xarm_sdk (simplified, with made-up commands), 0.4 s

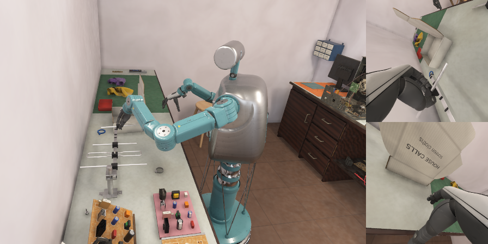R 492 -282 102, 0 0 -100, 100 0 0, 96, tips 15 -12 123, 21 106 124, 4 106 125. L 630 214 180, 34 23 -91, -55 84 1, 19, tips 16 -30 124, 21 -64 125, 5 -64 125. Base. Camera 22 1313 886, 20 -86 -47, -96 -27 9
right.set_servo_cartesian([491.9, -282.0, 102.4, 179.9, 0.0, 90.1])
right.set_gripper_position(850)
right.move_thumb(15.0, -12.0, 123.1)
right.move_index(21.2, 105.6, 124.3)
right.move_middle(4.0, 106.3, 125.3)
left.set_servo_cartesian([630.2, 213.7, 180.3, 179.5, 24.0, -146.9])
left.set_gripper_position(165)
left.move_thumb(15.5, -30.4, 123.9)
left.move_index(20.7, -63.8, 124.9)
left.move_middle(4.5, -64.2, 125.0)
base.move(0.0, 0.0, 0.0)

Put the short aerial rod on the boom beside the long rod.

right.set_servo_cartesian([491.8, -282.0, 102.5, 179.9, 0.0, 90.1])
left.set_servo_cartesian([639.6, 237.4, 162.6, 179.9, 24.3, -151.8])
left.set_gripper_position(32)
left.move_thumb(16.6, -47.7, 118.0)
left.move_index(20.2, -51.2, 120.9)
left.move_middle(4.0, -57.8, 122.1)
base.move(0.1, 0.0, 0.0)
